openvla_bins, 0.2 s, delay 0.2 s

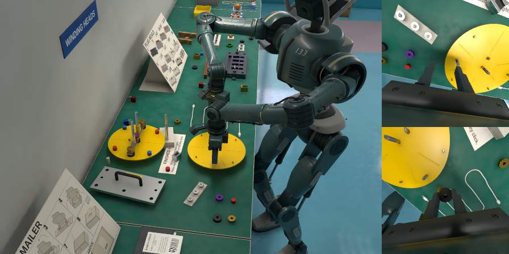R 106 -57 1771, 1 80 60, -85 -31 43, 29. L 92 111 1554, 0 80 60, 10 -60 79, 45. Base. Camera 1135, 0 -80 -60

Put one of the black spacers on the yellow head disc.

131 138 116 129 120 122 0 129 150 100 127 107 112 105 128 128 128
